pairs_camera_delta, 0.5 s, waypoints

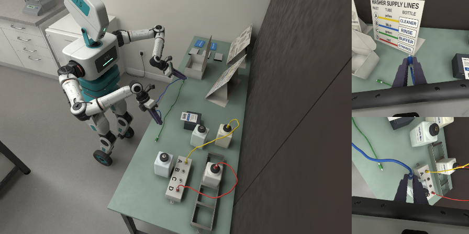R -99 29 1229, 42 72 56, 61 23 -76, 14. L 59 -296 1564, 78 33 54, 11 77 -63, 14. Base. Camera 1217, 5 -65 -76

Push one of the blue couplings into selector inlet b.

R: position x=+25 y=-87 z=-36 rotation rx=+29.2 ry=+4.1 rz=+0.6 grip=-14 | L: position x=-54 y=-79 z=-23 rotation rx=-0.9 ry=-1.6 rz=+3.5 grip=-14 | base forward=+0 left=+0 turn_left=+0.0
